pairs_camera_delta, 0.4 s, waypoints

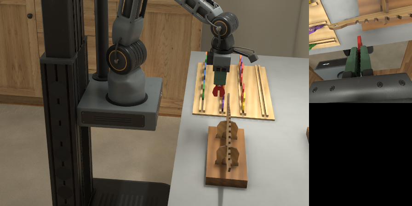R 214 -75 1653, -2 89 46, -12 46 -88, 6. Base. Camera 888, 2 -89 -46

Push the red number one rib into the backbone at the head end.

position x=+19 y=+6 z=+2 rotation rx=+0.0 ry=+0.1 rz=+0.0 grip=-6
